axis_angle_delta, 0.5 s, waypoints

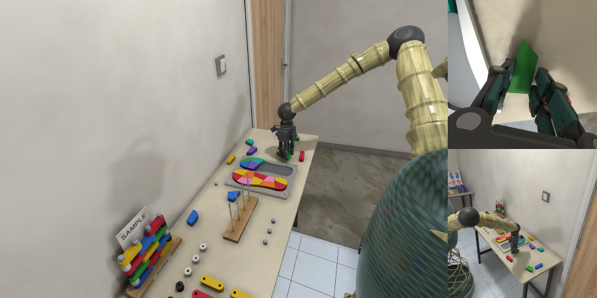R 619 -445 48, -1 -1 -100, -26 -97 1, 34. Base. Camera 209 487 730, 57 -63 -53, -79 -61 -12

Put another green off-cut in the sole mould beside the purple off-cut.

position: 2.3 7.2 3.9; rotation: 0.01 0.00 1.00 17.1; gripper: 3.0
base: 0.0 0.0 0.0
